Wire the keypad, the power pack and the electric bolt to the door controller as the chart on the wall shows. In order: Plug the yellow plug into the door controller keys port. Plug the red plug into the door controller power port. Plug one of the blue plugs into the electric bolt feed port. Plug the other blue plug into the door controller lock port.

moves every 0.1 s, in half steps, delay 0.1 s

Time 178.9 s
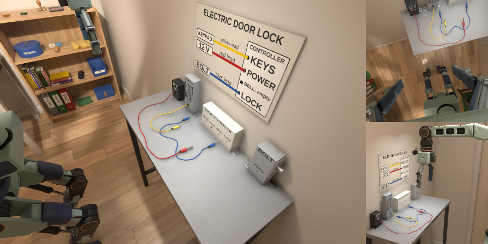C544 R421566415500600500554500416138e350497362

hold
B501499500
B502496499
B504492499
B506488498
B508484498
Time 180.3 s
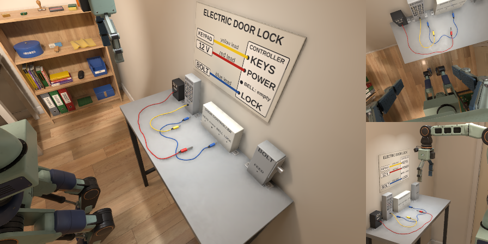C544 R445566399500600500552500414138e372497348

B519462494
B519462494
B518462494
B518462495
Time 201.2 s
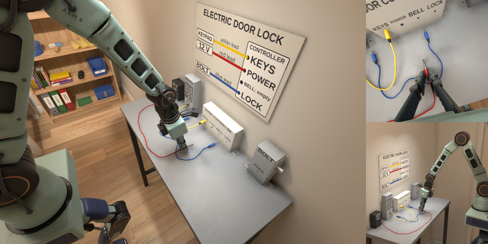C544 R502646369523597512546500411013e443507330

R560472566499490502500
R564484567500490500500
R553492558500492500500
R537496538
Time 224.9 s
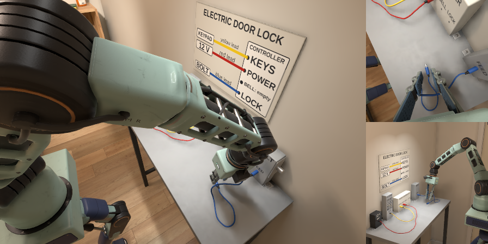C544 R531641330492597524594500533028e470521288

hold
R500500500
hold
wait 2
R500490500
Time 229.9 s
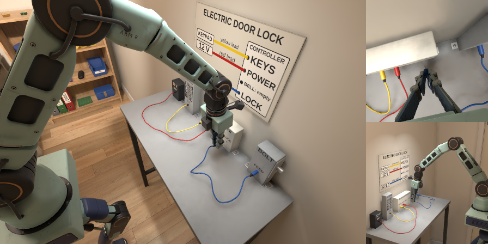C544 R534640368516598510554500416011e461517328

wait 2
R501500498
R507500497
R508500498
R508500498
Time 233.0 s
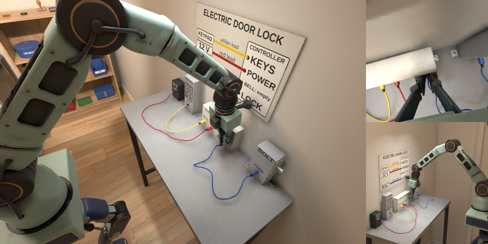C544 R541640370515598510553500415011e466521329

R498498499
hold
hold
hold
R498500499500500500517
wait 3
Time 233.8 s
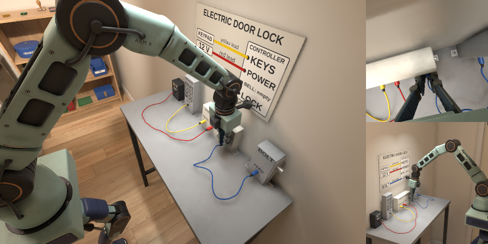C544 R541641370515598510553500415018e466521329

hold
hold
R500494500
R498484499
R495468497
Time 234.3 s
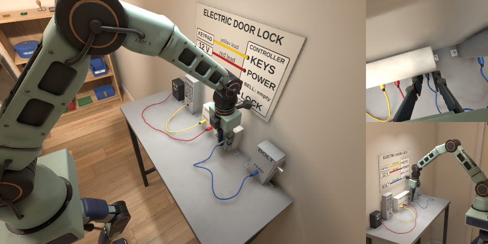C544 R541640370515598510553500415028e465521329

R492448495
R488428492
R481412488
R476408485
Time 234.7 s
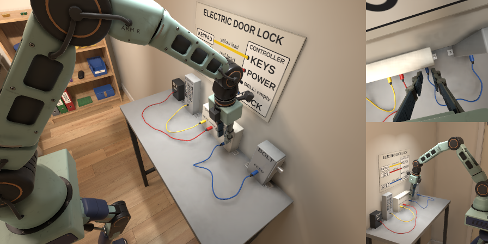C544 R539629369516598510553500415028e460516327

R476416485
R480436487
R486458491
R492476495
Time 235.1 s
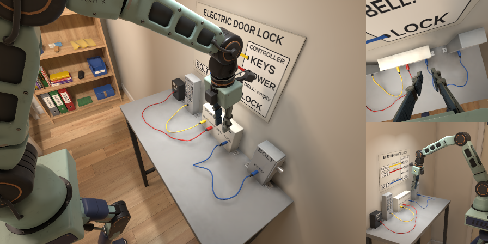C544 R534611366516598510553500415028e450508322

R498490496
hold
R502500501
hold
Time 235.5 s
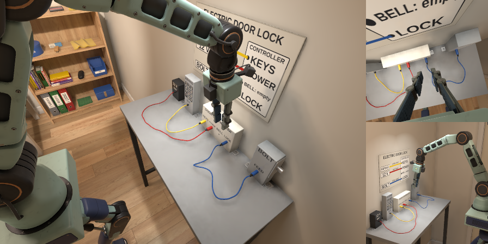C544 R533608365515598510553500415028e449507321

hold
hold
hold
hold
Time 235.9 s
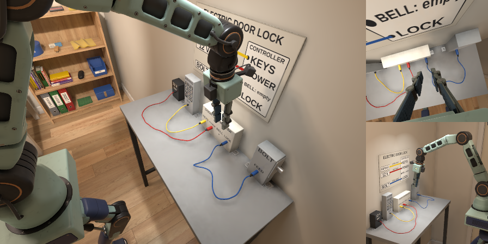C544 R533608365515598510553500415028e449507321

hold
hold
hold
hold
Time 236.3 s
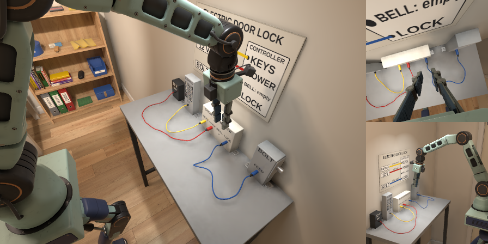C544 R533608365515598510553500415028e449507321

done
